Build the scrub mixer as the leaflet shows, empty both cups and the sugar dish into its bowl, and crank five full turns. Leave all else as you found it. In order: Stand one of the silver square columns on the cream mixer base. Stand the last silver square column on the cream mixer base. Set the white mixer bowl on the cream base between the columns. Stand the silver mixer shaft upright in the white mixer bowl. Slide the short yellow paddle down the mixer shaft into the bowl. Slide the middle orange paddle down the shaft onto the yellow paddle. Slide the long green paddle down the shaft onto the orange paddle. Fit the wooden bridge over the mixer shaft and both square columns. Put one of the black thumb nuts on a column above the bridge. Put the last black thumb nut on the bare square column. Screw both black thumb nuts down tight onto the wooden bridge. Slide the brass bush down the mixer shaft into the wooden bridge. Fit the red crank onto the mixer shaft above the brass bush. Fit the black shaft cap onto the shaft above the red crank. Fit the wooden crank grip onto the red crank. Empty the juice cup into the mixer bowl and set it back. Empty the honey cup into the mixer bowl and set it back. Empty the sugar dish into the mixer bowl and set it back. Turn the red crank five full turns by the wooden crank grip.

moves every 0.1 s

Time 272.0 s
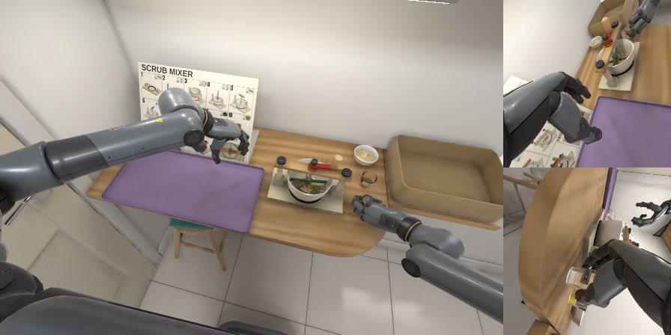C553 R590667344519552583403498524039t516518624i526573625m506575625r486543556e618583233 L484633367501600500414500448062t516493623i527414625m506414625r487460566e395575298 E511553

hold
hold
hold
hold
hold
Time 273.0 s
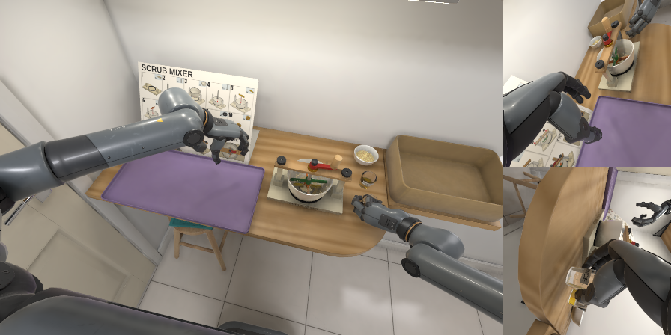C553 R590667344519552583403498524039t517518624i526573625m506574625r486543556e618583233 L484633367501600500414500448062t516493623i527414625m506414625r487460566e395575298 E511553

hold
hold
hold
hold
hold
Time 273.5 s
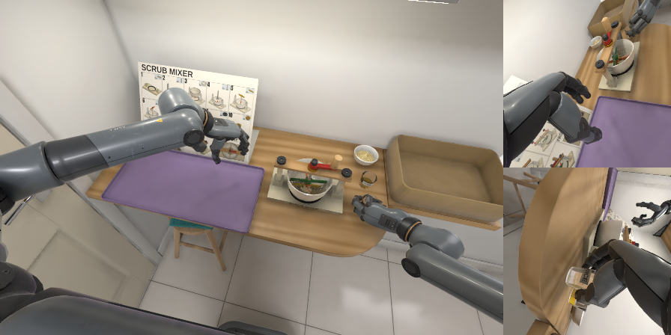C553 R590667344519552583403498524039t517518624i526573625m506574625r486543556e618583233 L484633367501600500414500448062t516493623i527414625m506414625r487460566e395575298 E511553

Rt501512498
Rt501506499i500497499m500497499
Rt500499500i500501500m500501500
hold
Rt500499500i500502500m500502500
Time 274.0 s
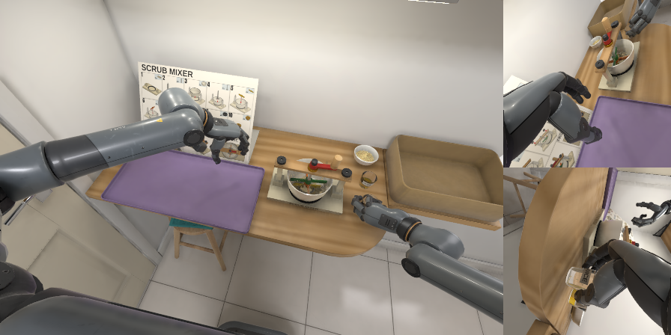C553 R590667344519552583403498524041t517517624i526574625m506575625r486543556e618583233 L484633367501600500414500448062t516493623i527414625m506414625r487460566e395575298 E511553

Rt500498500i500502500m500502500
Rt500497500i500503500m500503500
Rt500493500i501508500m500506500r500498504
Rt500495500r500499505
Rr500499505
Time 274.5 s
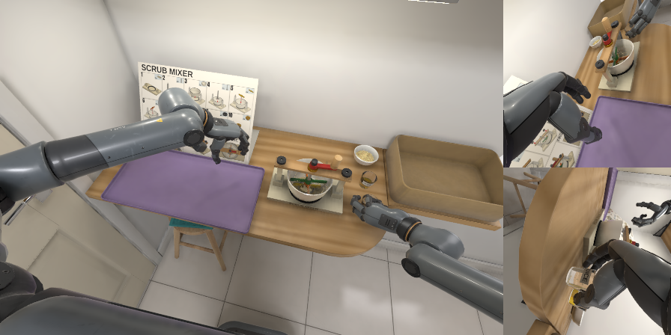C553 R590667344519552583403498524054t516511624i527582625m506582625r487542559e618583233 L484633367501600500414500448062t516493623i527414625m506414625r487460566e395575298 E511553

Rt500501500i500500499m500500499r500499506
R500492499t500497500i500503500m500504500
R500481500r500499504
R501468505499501500500
R502456512498503501500m500501500
